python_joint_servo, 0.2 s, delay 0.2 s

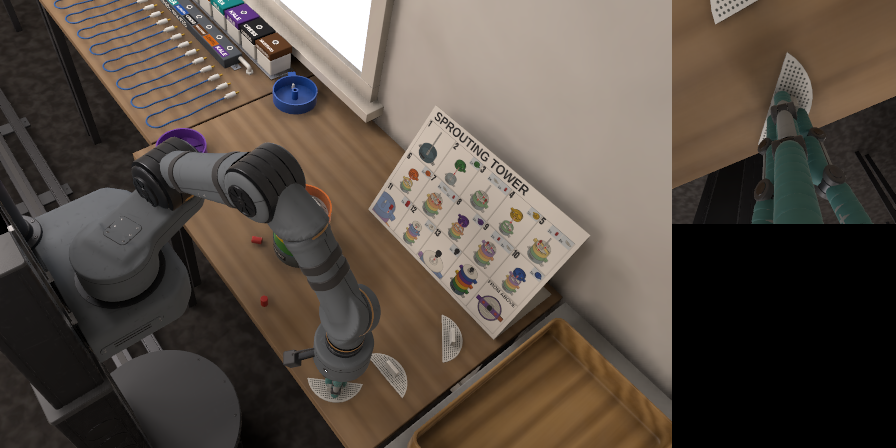R joints -22 99 48 94 -11 44 -106, 295 -340 23, 0 0 -100, 29 -96 0, 14. Torso joints 715. Base. Camera -21 -618 1092, 41 44 -80, 79 -61 8
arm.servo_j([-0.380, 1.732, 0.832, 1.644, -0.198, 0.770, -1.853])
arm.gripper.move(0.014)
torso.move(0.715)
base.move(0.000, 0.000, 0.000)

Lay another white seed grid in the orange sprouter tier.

arm.servo_j([-0.372, 1.725, 0.794, 1.650, -0.208, 0.808, -1.865])
arm.gripper.move(0.009)
